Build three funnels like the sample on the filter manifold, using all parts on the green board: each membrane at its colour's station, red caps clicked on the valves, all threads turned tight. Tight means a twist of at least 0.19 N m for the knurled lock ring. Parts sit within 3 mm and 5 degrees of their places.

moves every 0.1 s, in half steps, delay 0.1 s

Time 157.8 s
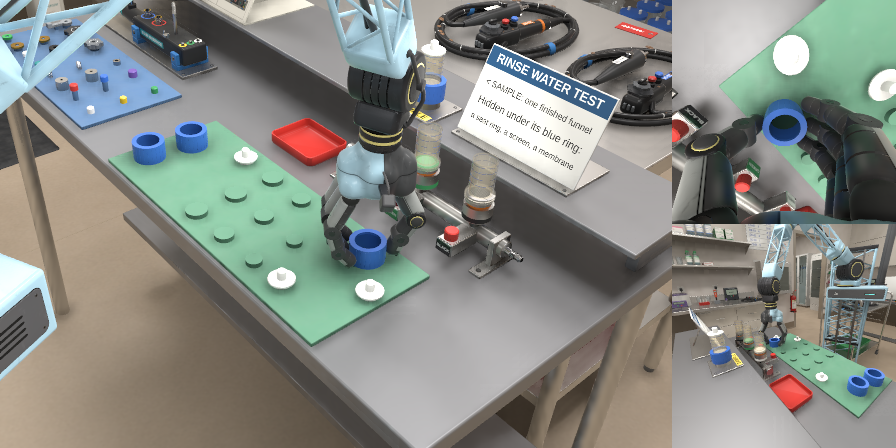C537 R518685482498600500400498493053t500462676i530531678m500538679r470531678e487523420

hold
R500494500t500509498i500496500m500490498r500497500
R500486500i500497500r500497500
R500464500500498500500
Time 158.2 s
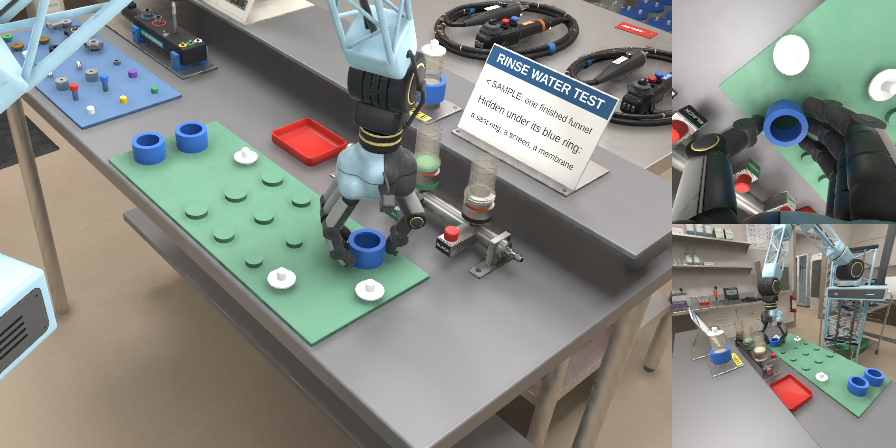C537 R518685482498600500400498493052t500463675i530532677m500538678r470532677e487523420

R500436500500496500500i500498500m500489498r500498500
R502410504500492500500
R507394512500488500500
R518390525498482501500
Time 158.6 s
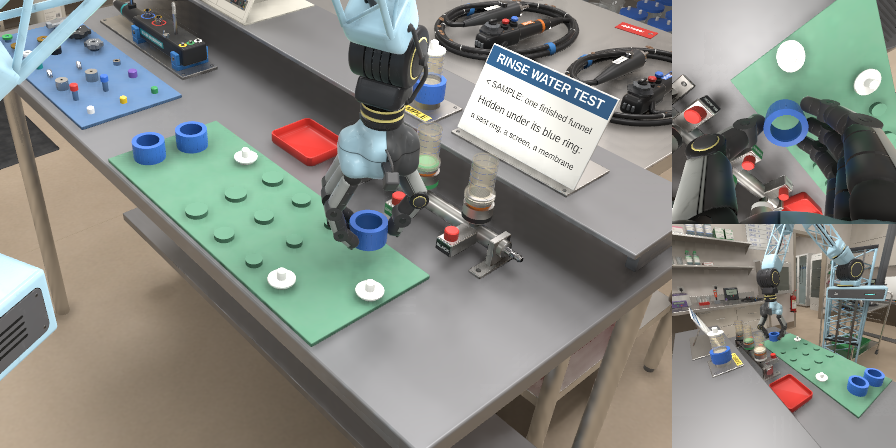C537 R518674482498600501401498490051t500464675i530529677m500538678r470530677e483517415

R527392542499476503500
R539406561499470503500
R551428579500466500500
R560444591500464500500
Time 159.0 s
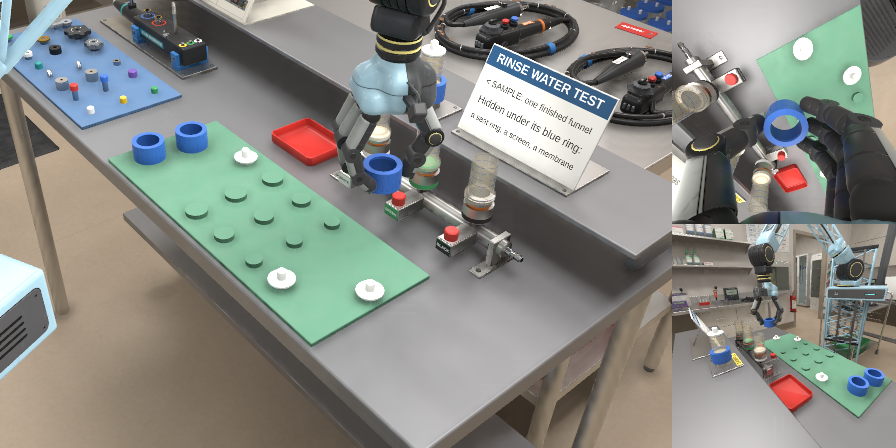C537 R523652489498600500403498474051t500464675i530529677m500538678r470529677e480511411

R562450594500466500500
R558452587500472500500
R548460574500478500500
R535478556500484500500
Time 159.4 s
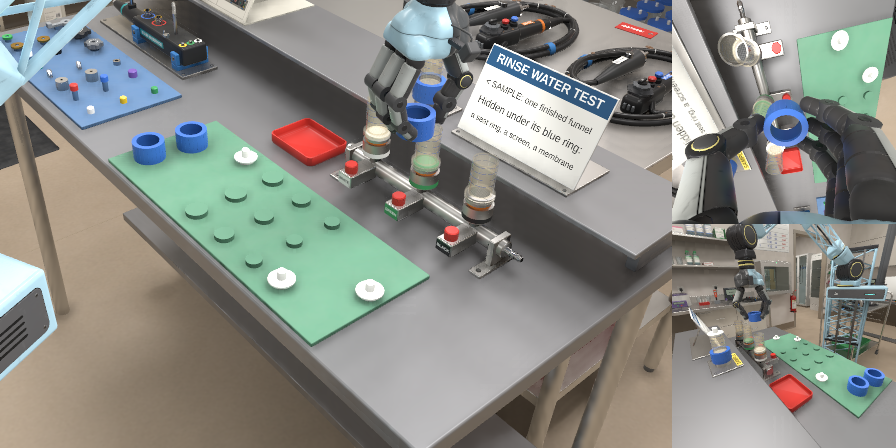C537 R535641507497600499412497453051t500464675i530529677m500538678r470529677e485520418

R523500535501488497500
R512528518
R505552509
R503562501500500500500
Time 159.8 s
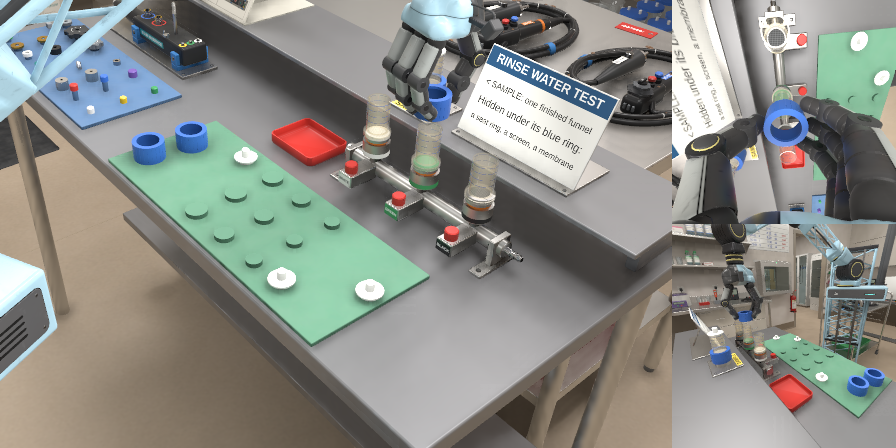C537 R541640515498600499416498446051t500464675i530529677m500538678r470529677e488527423

R500552500
R498534501
R498520501
R500510500
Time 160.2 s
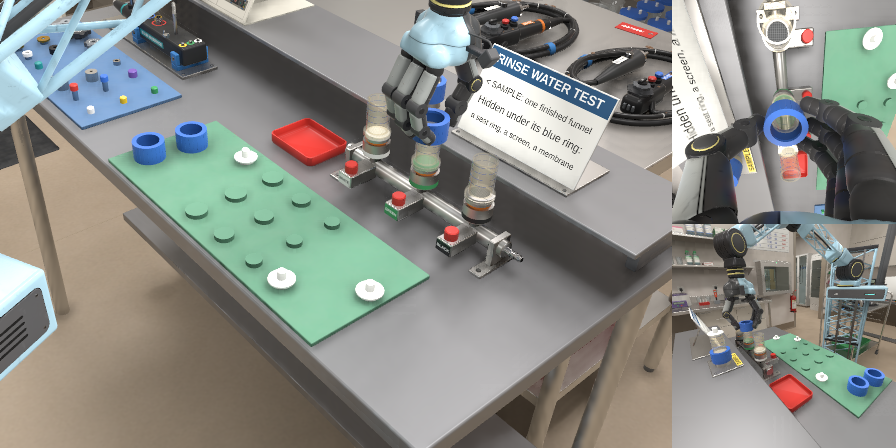C537 R541650515498600498416497445051t500464675i530529677m500538678r470529677e490532425

hold
hold
hold
hold
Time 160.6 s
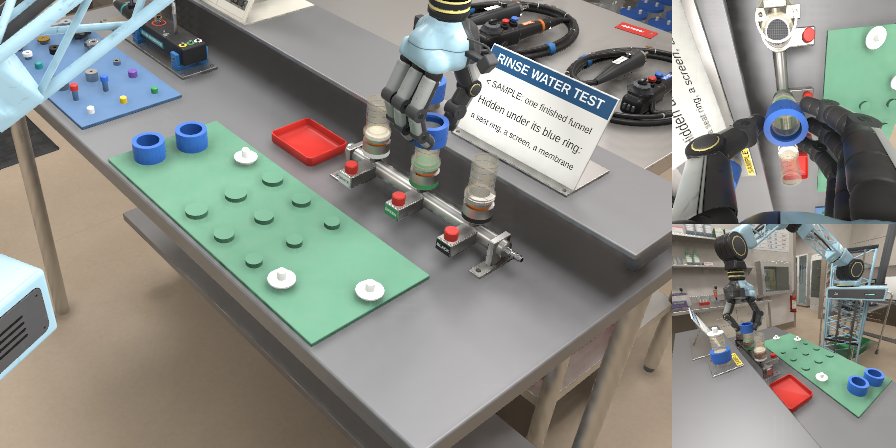C537 R541652515498600499416498445051t500464675i530529677m500538678r470529677e491532425

hold
R500502500501500502500
R500506500499500503500
R499506498
R498506501
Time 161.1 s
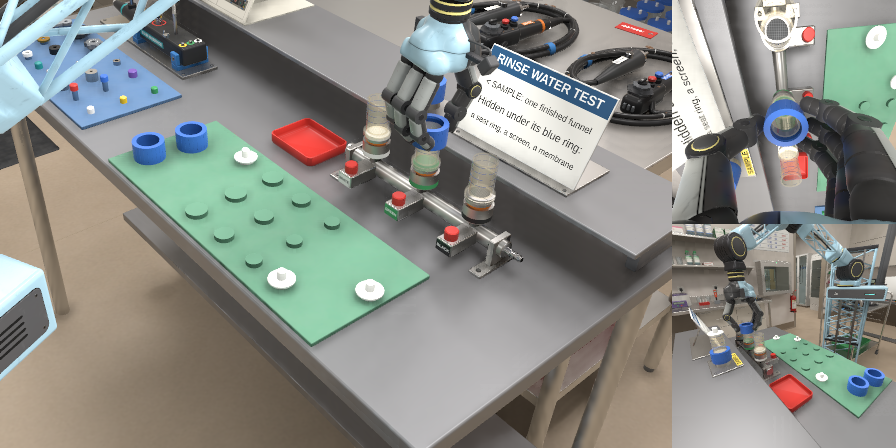C537 R541652515497600498416496446051t500464675i530529677m500538678r470529677e491533425

R498504501
R500506500
R500508500
R500508500
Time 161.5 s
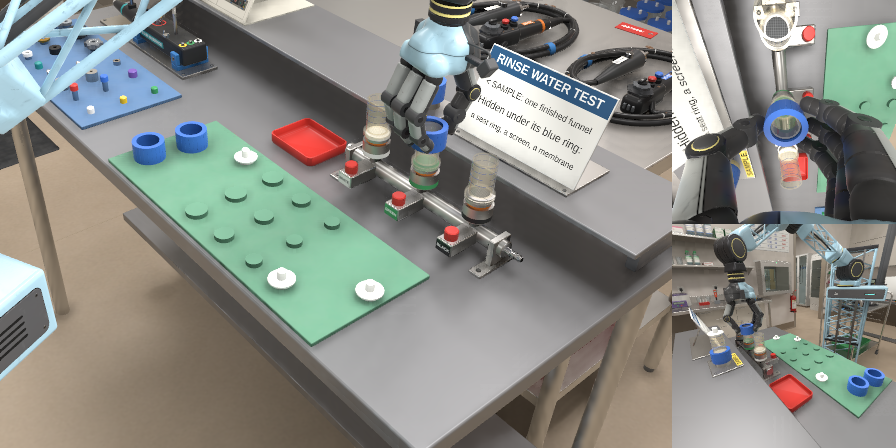C537 R541654515497600498416496446051t500464675i530529677m500538678r470529677e491534426

hold
hold
hold
R499508498500496500500
R500520500500490500500
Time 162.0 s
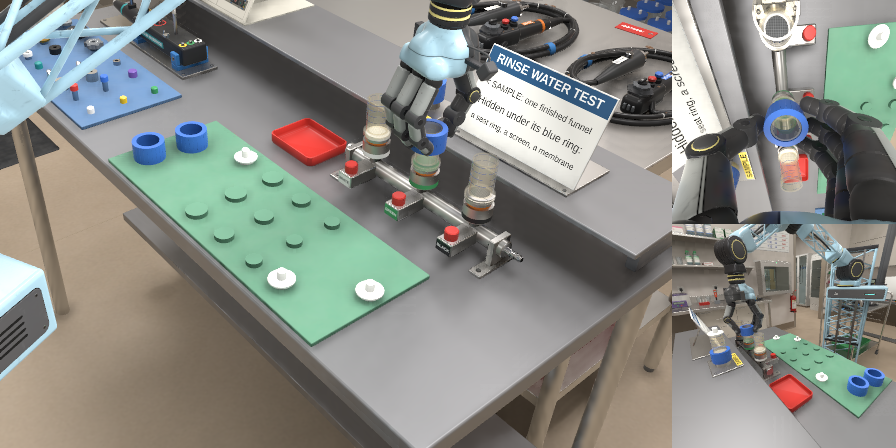C537 R541654515497600498416496445051t500464675i530529677m500538678r470529677e492534426

R500540500500480500500
R499552503500472500500
R498550501500468500500
R498538501500468500500
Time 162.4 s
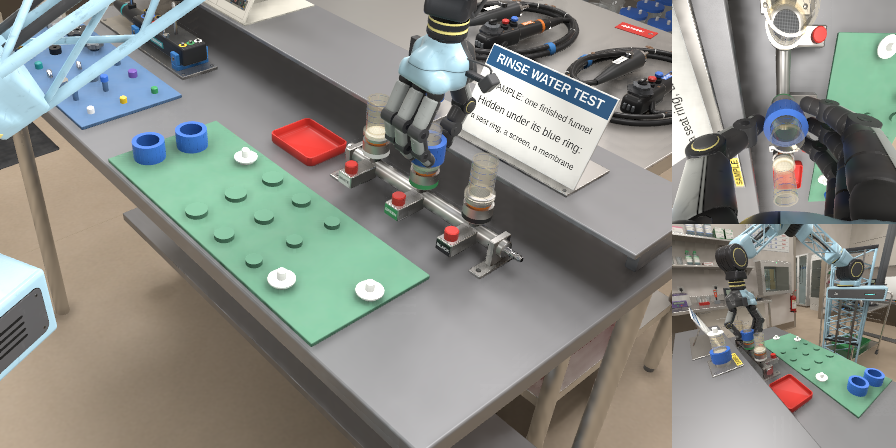C537 R541661515497600498424496436051t500464675i530529677m500538678r470529677e494538427

R500520500502476499500
R499510498502484499500
hold
hold
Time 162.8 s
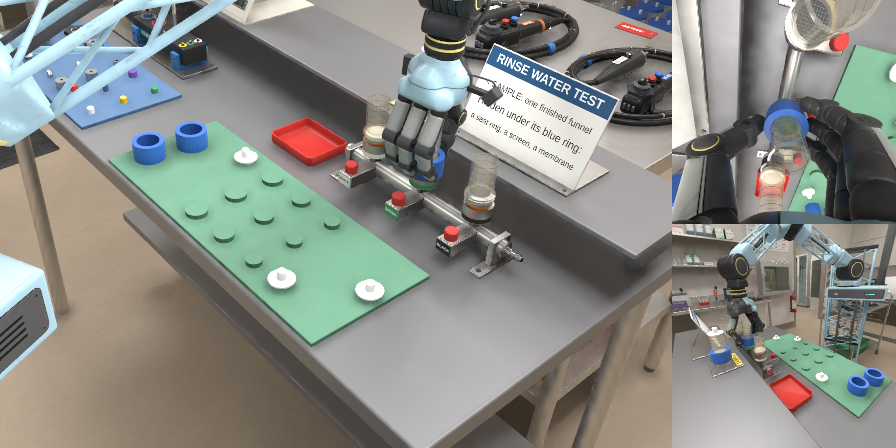C537 R541667515497600498436497423051t500464675i530529677m500539678r470529677e496542427

R500502500
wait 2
R500502500500530500500t500512498i500498500m500486498r500497500
R500502500500560500500t500513497i500497499m500485497
R499502498500586500500
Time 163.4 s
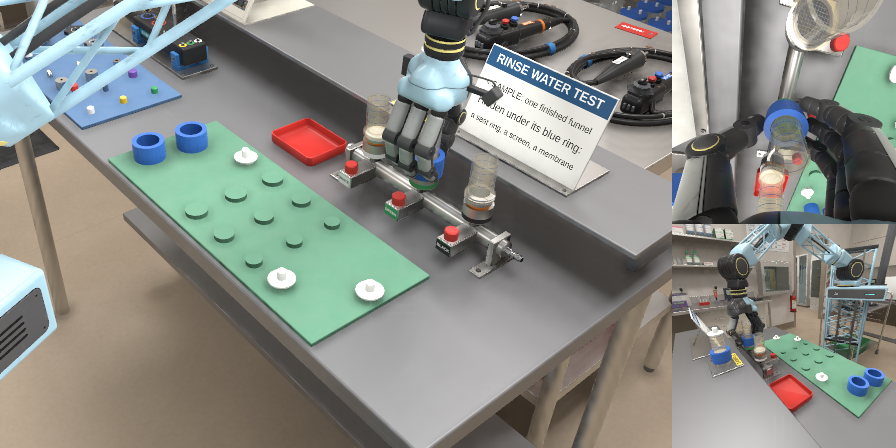C537 R541667515497600498432497427051t500464675i530528677m500538678r470529677e496541427

R499502498500598500500t500513497i500498499m500484497r500498499
R499502498500604500500
R498502496498606501500
R498502496498606501500
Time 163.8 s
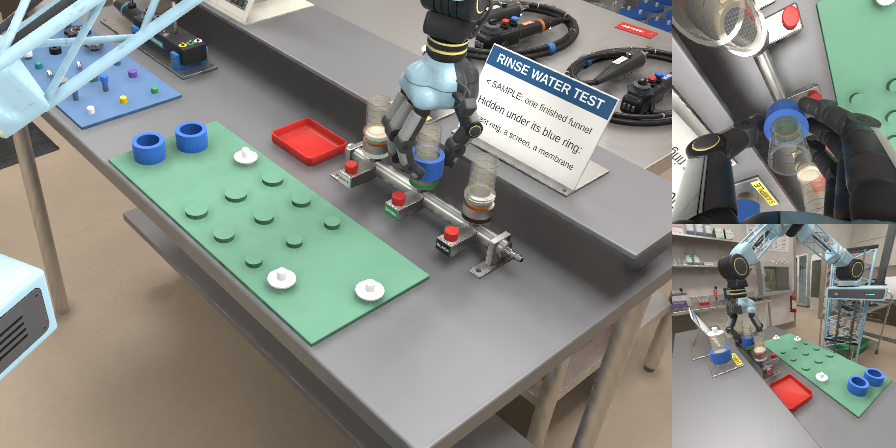C537 R541667515497600500402497482051t500464675i530526676m500538678r470526676e492538430

R496502497500606500500
R496502497500606500500
R496502497500606500500
R495502498498604501500
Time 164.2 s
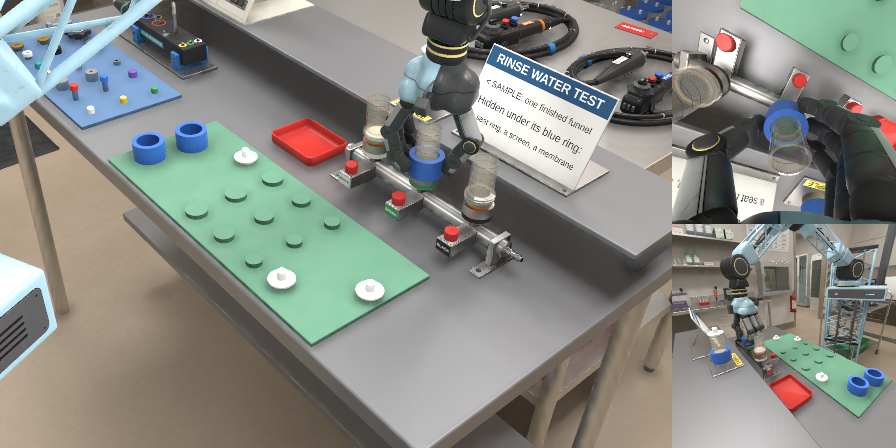C537 R541667514497600503415496552051t500464675i530526676m500538678r470525676e486533435

R495502498498604501500
R496504500500604500500
R496502500500606500500
R494502501499606498500
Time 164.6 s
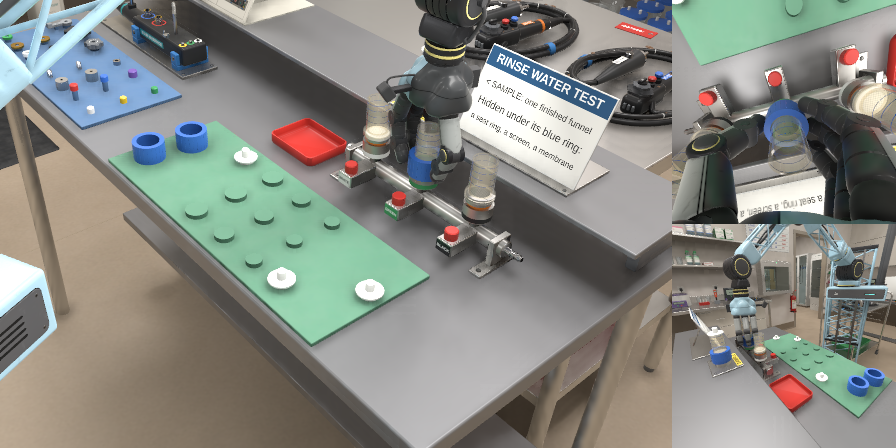C537 R541667514499600504470496595051t500465675i530526676m500539678r470526676e479530441

R495504503498606501500
R495502503500604500500
R496504502500604500500
R496504502499606498500
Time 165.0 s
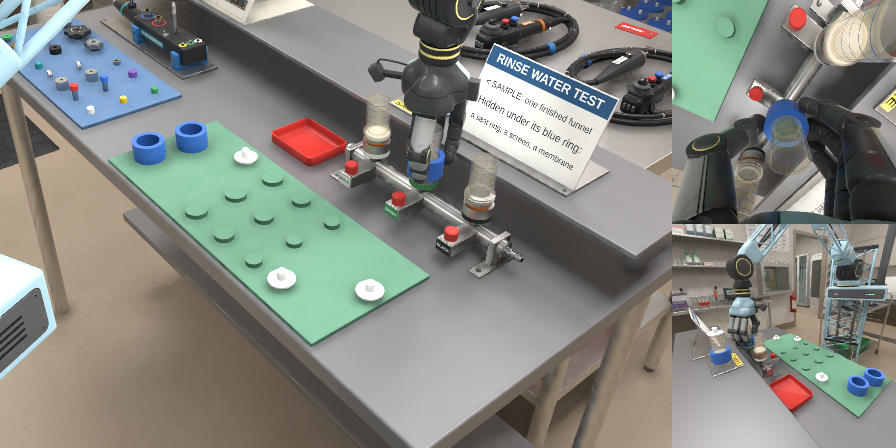C537 R540667514502600504541496591051t500465675i530526676m500539678r470526676e471528449

R497504504498606501500
R497504504498604501500
R497504504500604500500
R497504504499606498500
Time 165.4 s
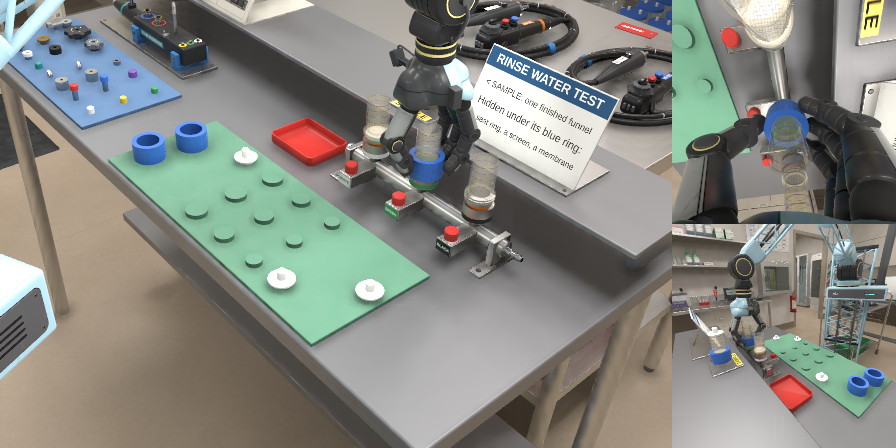C537 R540667514503600501591497541051t500465675i530526676m500539678r470526676e464530457

R499504503499606498500
R500504504498604501500
R502504504498600501500
R502504504500600500500
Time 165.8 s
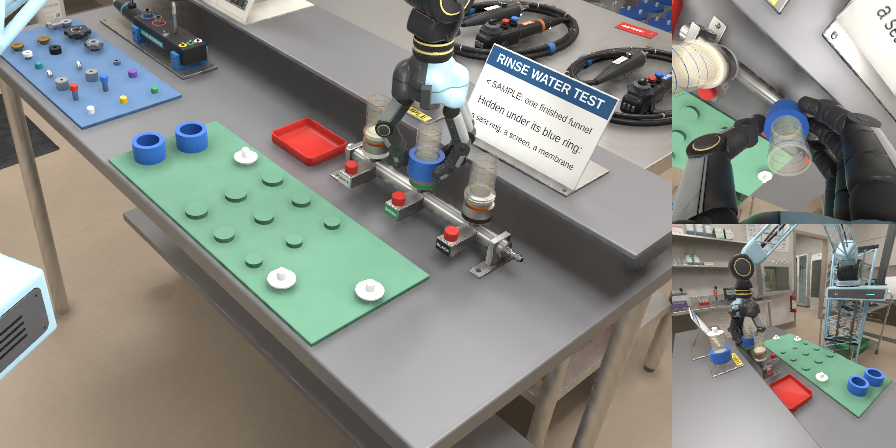C537 R540667515504600499596496471051t500465675i530526676m500539678r470526676e456533465

R501504502500600500500
R501504502500600500500
R503504501500600500500
R503504501500600500500
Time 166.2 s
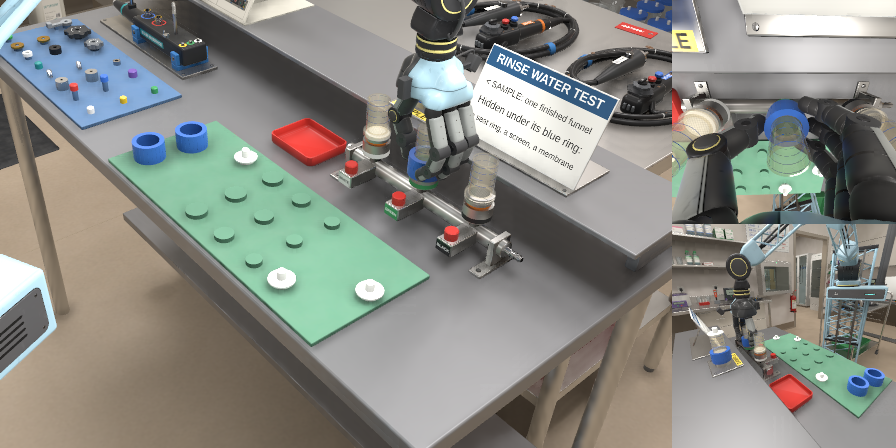C537 R540667515502600497555497417051t500465675i530526676m500539678r470526676e452538471

R502504499500600500500
R502504499498600501500
R502504499498600501500
R502504499500600500500
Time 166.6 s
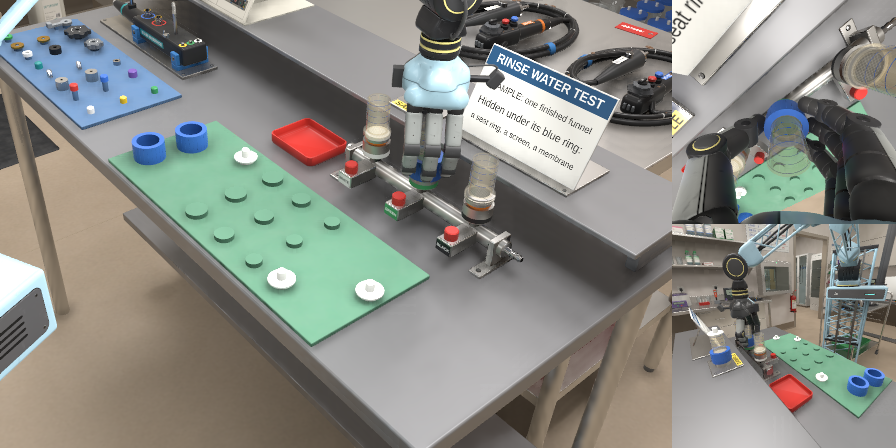C537 R540667515499600496490496401051t500465675i530526676m500539678r470526676e448543476

R501504497500600500500
R501504497500594500500
R501504497500582500500
R498504496500558500500t500507499m500490499
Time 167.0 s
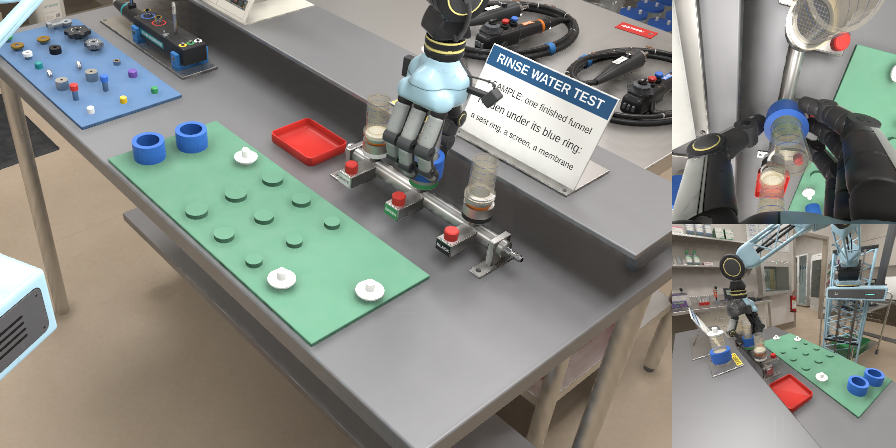C537 R541667515497600498430496429051t500465675i530526676m500539678r470526676e446547480

R499502498500530500500t500501500m500499500
Rt500499500i500501500m500501500r500501500
hold
Rt500499500i500502500m500501500r500502500
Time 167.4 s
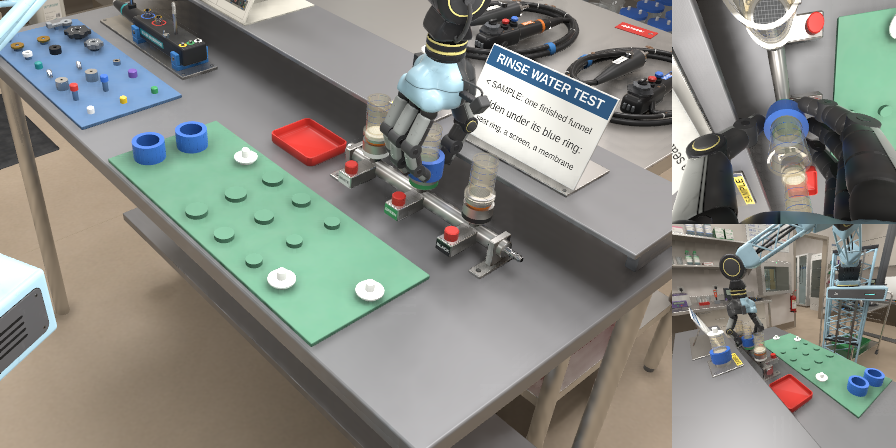C537 R541667515497600499413497450053t500463676i530526676m500540678r470526676e445549481

Ri500502500m500501500r500502500
Rt500496500i500505500m500505500r500505500
Rt500491500i500513501m500507500r500513501
Rt500490500m500505500r500513502
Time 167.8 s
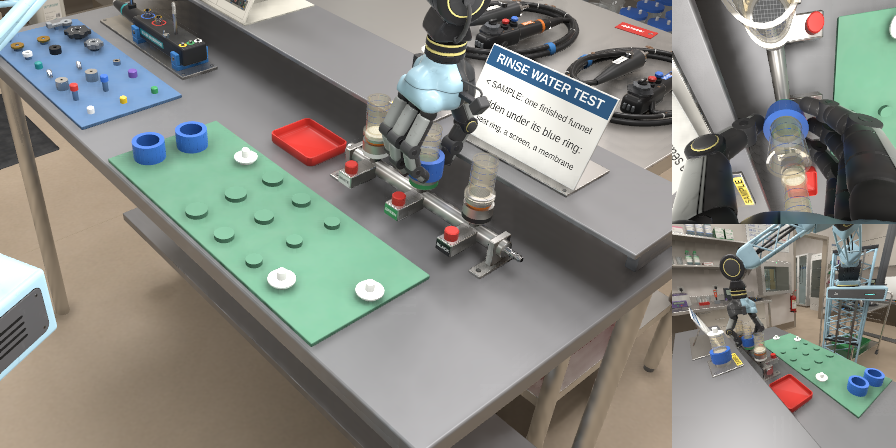C537 R541668515497600499413497450056t500462676i530529676m500541678r470528676e445549481

Rt500495500i500510502m500502500r500511502
R500498500500492500500i500505501m500499500
R500500500500466500500t500501500m500498500
R498500501500438500500m500497500
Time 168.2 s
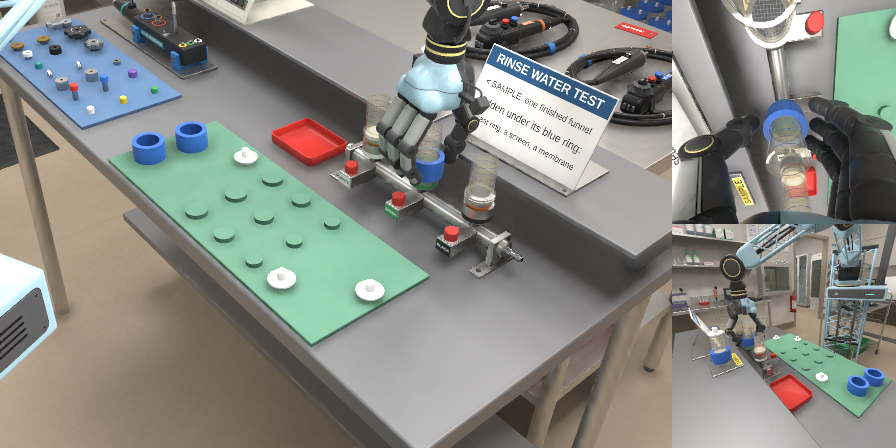C537 R541668515497600499414497449068t500454676i530541678m500546678r470541678e445549481

R498500501500416500500i500501500
R498498501500404500500e510482485
R497500499500400500500
R496500500500400500500
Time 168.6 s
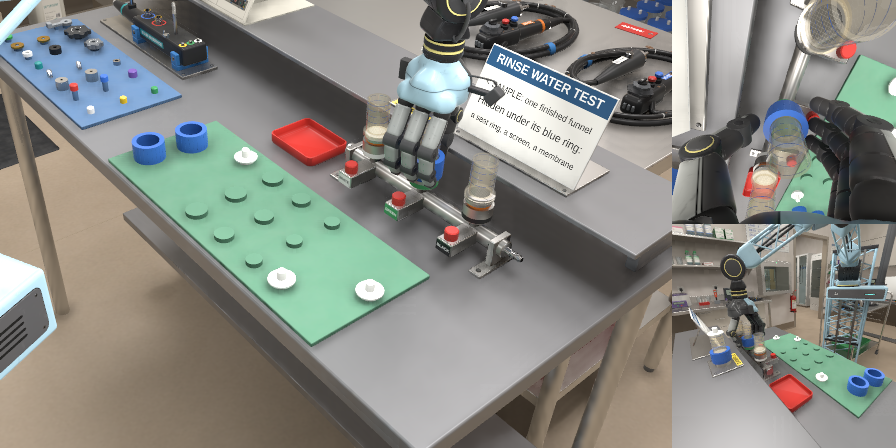C537 R541668515498600497452496412065t500455676i530542678m500544678r470542678e447545478

R497498499502400499500
R499500498503400501500
R498500501501400502500
R499500498500400500500
